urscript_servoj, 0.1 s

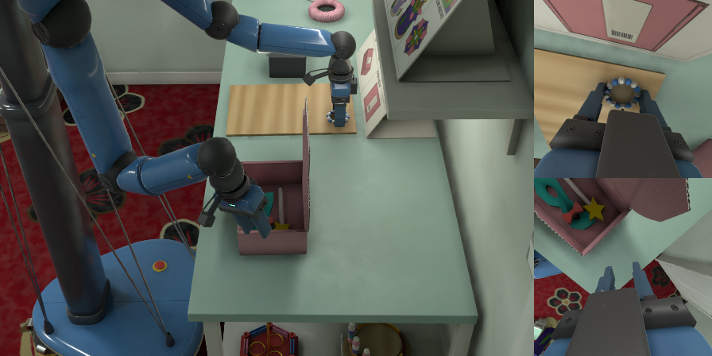R joints 32 6 121 14 -114 -85, 442 -385 160, 30 8 -95, 83 -51 22, 35. L joints -3 41 42 0 -83 3, 655 189 22, 0 0 -100, 0 -100 0, 63. Torso joints 726. Base. Camera 511 -1486 1279, -3 75 -66, 100 1 -3
servoj([0.5637, 0.0991, 2.1107, 0.2499, -1.9828, -1.4883]) # right
rq_move(161) # right
servoj([-0.0465, 0.7141, 0.7366, -0.0012, -1.4529, 0.0504]) # left
rq_move(84) # left
set_torso([0.726])
set_base([0.000, 0.000, 0.0000])

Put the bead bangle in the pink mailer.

servoj([0.5642, 0.0987, 2.1116, 0.2503, -1.9831, -1.4886]) # right
servoj([-0.0467, 0.6982, 0.8135, -0.0013, -1.5141, 0.0505]) # left
rq_move(111) # left
set_base([0.000, 0.000, -0.0001])
